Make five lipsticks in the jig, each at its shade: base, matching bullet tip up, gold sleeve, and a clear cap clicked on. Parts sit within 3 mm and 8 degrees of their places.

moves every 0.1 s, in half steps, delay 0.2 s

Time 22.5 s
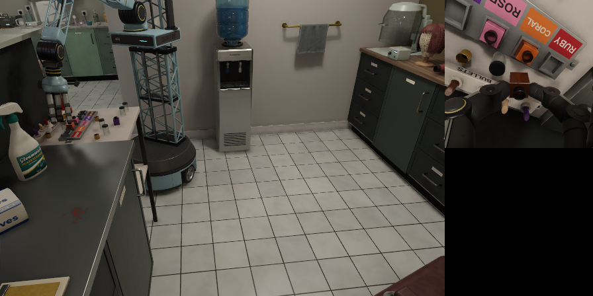C530 R310634570489599487552494415021t500477675i530604672m500521677r470600674e327492665

R509498606504532498500t500511496i500497501m500482493
R509504606504532500500i500495502m500483494
R511512603502530500500t500510496i500495502m500484494
R511518597502528500500i500495502
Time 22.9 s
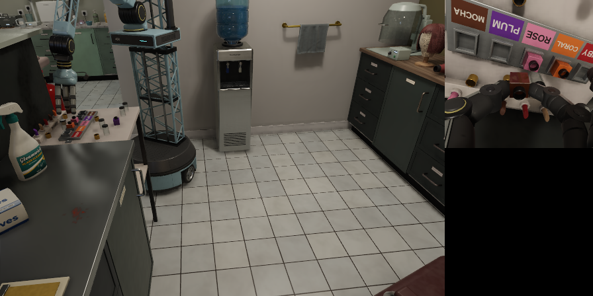C530 R312633592488599490531494405021t500477675i530600674m500522678r470598675e333477672

R505528580502522500500t500510497
R505534558502516500500
R503532532502510500500
R501522514
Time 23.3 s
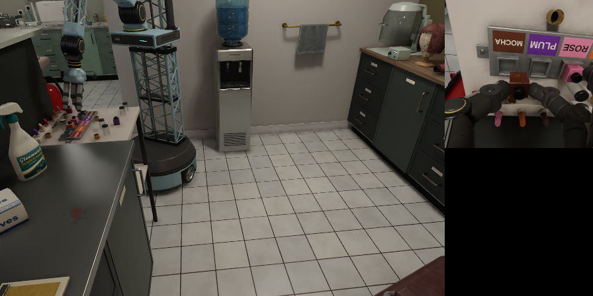C530 R314638612486599493512494401022t500476675i530595676m500521678r470598675e341471675

R500512504
hold
hold
hold
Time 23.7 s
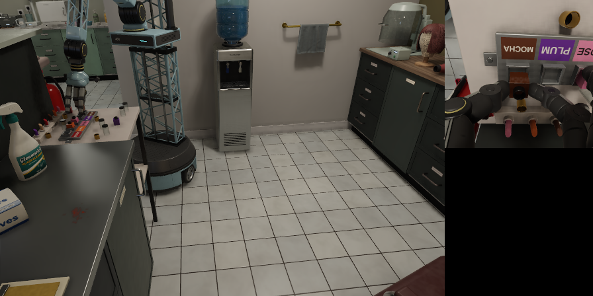C530 R314641614486599494511495401022t500476676i530595676m500521678r470598676e341472674

R500502500t500510497m500485495
R500506500
R500508500
R500508500t500509497m500486495
R500508500
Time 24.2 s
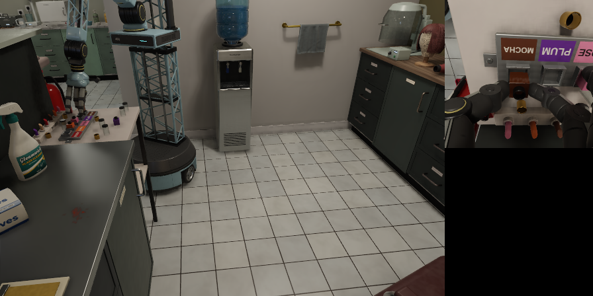C530 R315642614486599494511495401022t500476676i530595676m500522678r470598676e341473673

R500508500
R500510500
R500512500t500507498m500490497
R500512500t500502499m500496499
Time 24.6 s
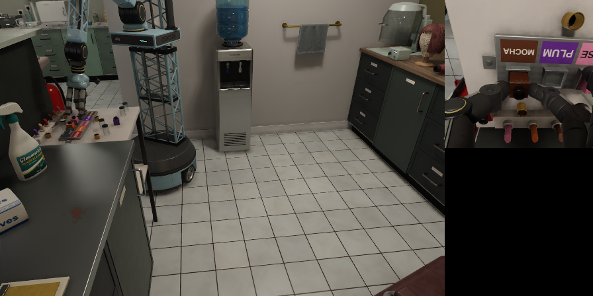C530 R315644614486599494511495401022t500476676i530595676m500522678r470598676e341474673

R500510500t500499500m500501500
R500506500
Rt500499500m500501500
Rt500499500m500501500
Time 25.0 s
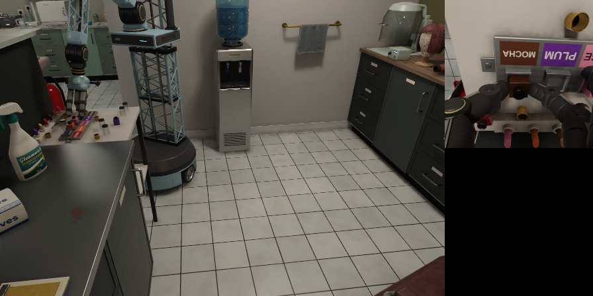C530 R315646614486599494511495401024t500475676i530595676m500523678r470598676e341476671

Rt500497500m500503500
Rt500494500i500510495m500505500r500509495
Ri500519489r500515491
Rt500497500i500520489r500519487
Ri500519487r500517487
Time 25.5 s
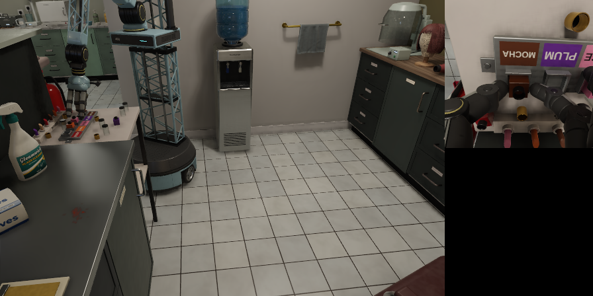C530 R315646614486599494511495401034t500470676i530603672m500527678r470605672e341476671

R500488500i500512491r500512490
R500474500i500508493r500508493
R494464503i500505496r500505496
R487464507500496500500i500503497
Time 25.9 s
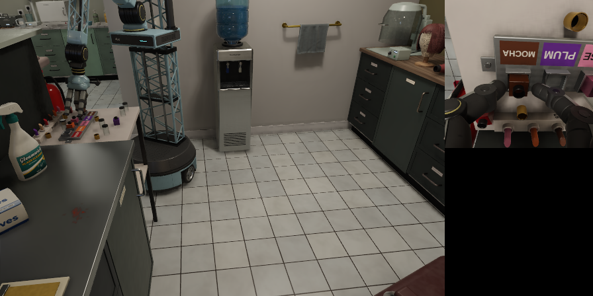C530 R315645614486599494511495401036t500469676i530620661m500528678r470621660e341475672

R466472519500490502500
R445482533500486504500
R427494543500482504500
R422506543498480504500i500501500
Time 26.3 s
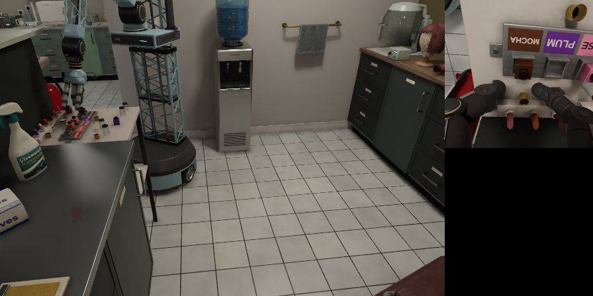C530 R310638617485599493516495401036t500469676i530624657m500528678r470625657e339470676

R427514541499482506500
R443516533498484504500
R464516521500490502500
R479516512500496502500
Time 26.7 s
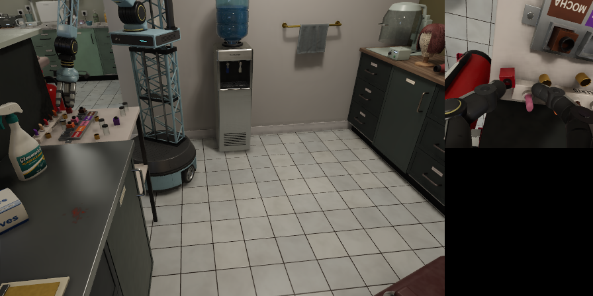C530 R294640625483598490529495404036t500469676i530625656m500528678r470625657e330468680

R492510505500498502500
hold
hold
hold
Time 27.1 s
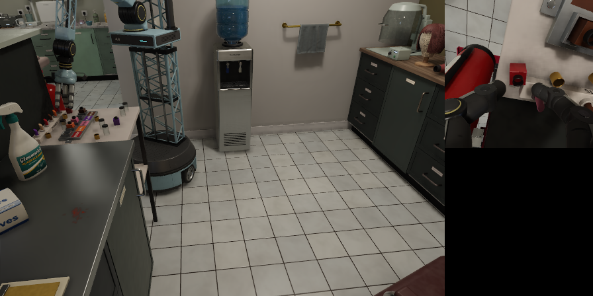C530 R291642627482598489533495406036t500469676i530625657m500528678r470625657e326470680

R500514500
R498526500500498500500
R498534500
R498532500t500502500m500498500
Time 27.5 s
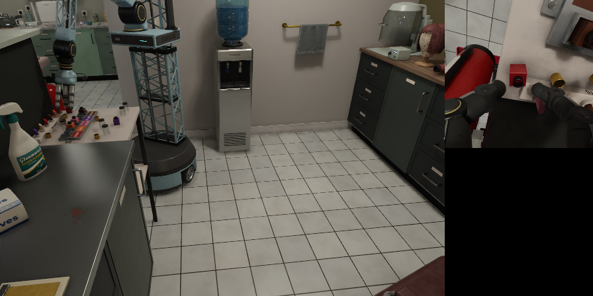C530 R291644628482598489533495406036t500469676i530625657m500528678r470625657e326471679

R500522500t500505500m500495500
R500512500t500505500
Rt500505500m500495500
Rt500503499m500496499
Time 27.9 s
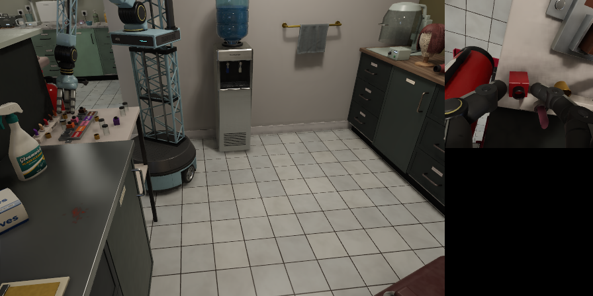C530 R290650627482598489534495406031t500472676i530625657m500526678r470625657e326475675

Rt500511496i500497502m500483494r500495504
Rt500519493i500493506m500472488r500493506
R500496500t500520492i500493506m500471487r500493506
R500482498i500492506m500472488r500492506
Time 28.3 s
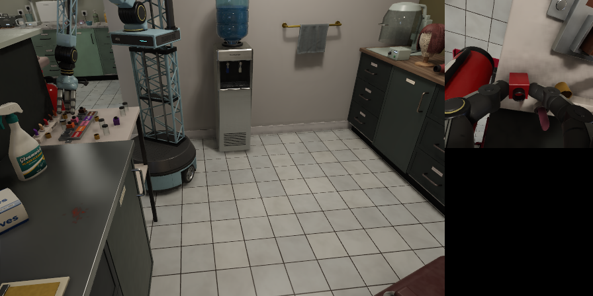C530 R290650627482598489533495406022t500476675i530622659m500521677r470621660e326476675

R502464496500498500500t500518493i500492506m500473488r500492506
R507442485500492500500t500517494i500492506m500475489r500492506
R513426469500484500500t500516494i500492505m500476490r500492505
R520428452500474500500i500492505r500492505
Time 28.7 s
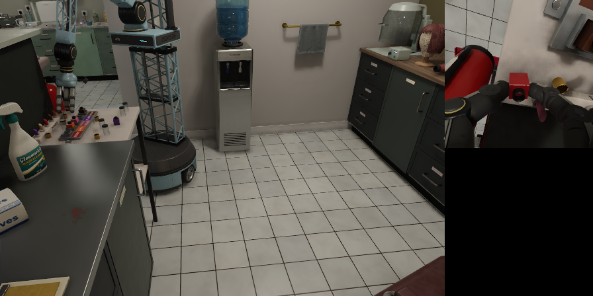C530 R291645627482598489534495406021t500476675i530614666m500521677r470613666e326473677

R525442440500468500500i500492505m500477491r500492505
R526462433500464500500t500515495i500492505r500492505
R528474431500464498500i500493504r500492504
R526484433500466498500i500496502r500495503
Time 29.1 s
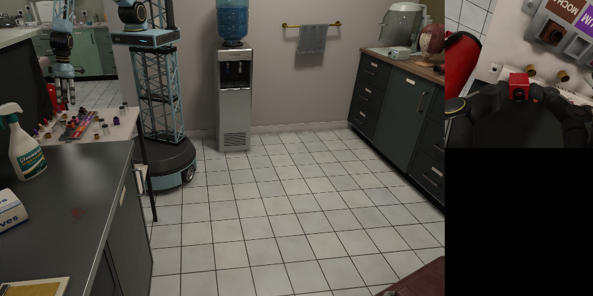C530 R295631616485598485552495415021t500476675i530605672m500521677r470604672e324465684

R524490434500466500500m500478491r500497501
R528496433500464500500t500514495i500498501r500497501
R528498433500464500500
R526502435500464498500i500498501m500479492r500497501
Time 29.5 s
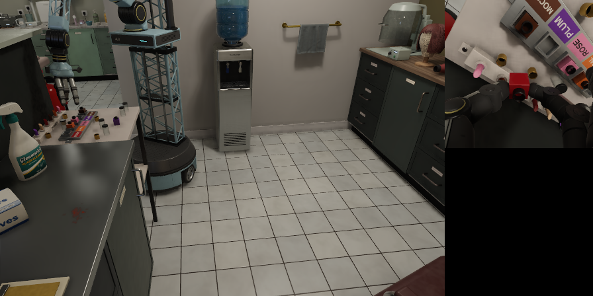C530 R302628600490598482575496434021t500476675i530599675m500521677r470597675e317469684

R526506433498464498500
R528510433498466498500
R528510433498466500500i500499500
R528512433498464500500
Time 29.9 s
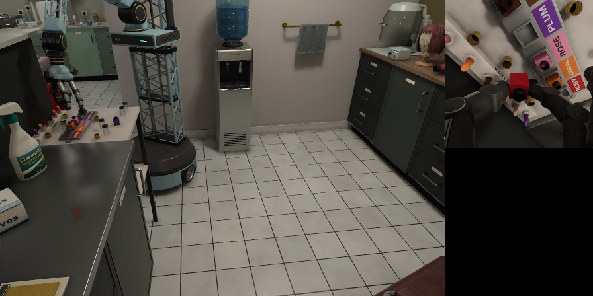C530 R307629587495598480588495453021t500476675i530598676m500521677r470595676e312475681

R528516433500464500500
R526520433500466500500t500513495i500498501m500480492
R526520433500466500500
R526524435498466498500
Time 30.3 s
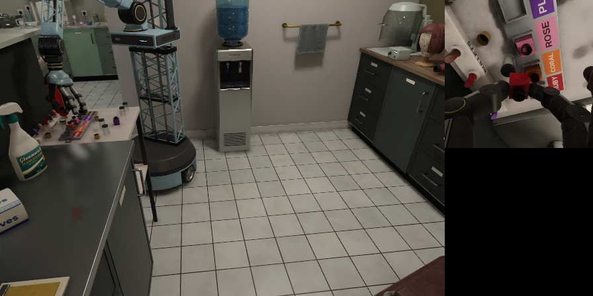C530 R313632573500598480597496477021t500476675i530596676m500521677r470594676e307486676

R525526438498466498500
R521528446498472500500
R518528456498478500500
R513524471498486500500
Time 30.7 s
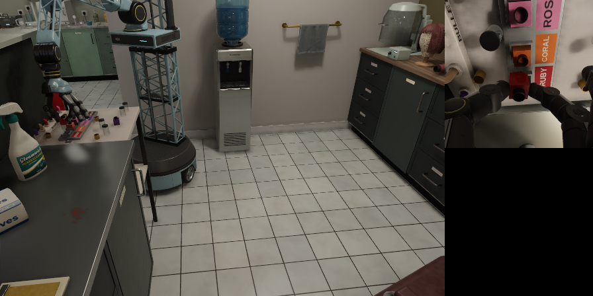C530 R318638559506598481600495504021t500476675i530595677m500521677r470594676e304505667

R505520484500492500500
R503510494
hold
R502498500498500500500
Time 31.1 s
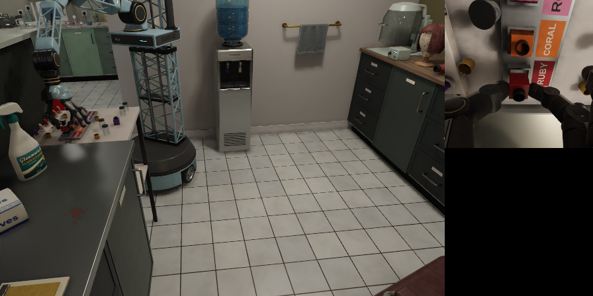C530 R320642554507598482599495511021t500476675i530595677m500521677r470594676e304512665

R500498500
hold
hold
R498502500
R498506498502500500500
